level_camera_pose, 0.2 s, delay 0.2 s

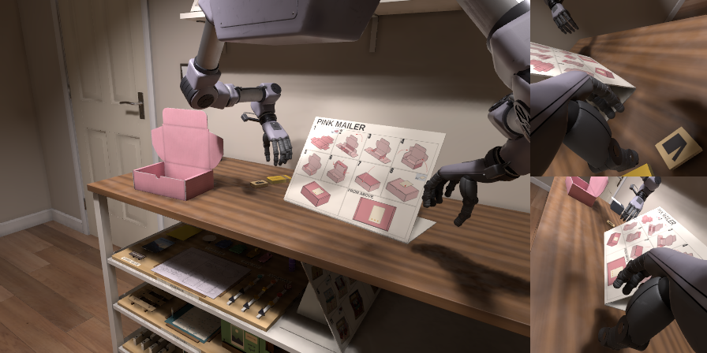R 382 279 698, -9 98 19, -43 -21 88, 58, tips 15 10 124, 24 83 125, 5 83 125, -14 83 122, -36 84 109. L 33 315 1251, 3 100 -3, -47 4 88, 56, tips 15 -12 125, 24 -82 126, 5 -82 126, -14 -83 122, -36 -83 110. Base. Camera 1217, 1 29 96, 100 -2 0
R595570425491598519457479588058t500500500i500500500m500500500r500500500l500500500 L508579563503600497453504588056t500500500i500500500m500500500r500500500l500500500 B500500500

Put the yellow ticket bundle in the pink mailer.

R596570425490598519457479588058r500499500 L515585579500600500459500591071t500507500i501492500m500492500r499493500l499493499
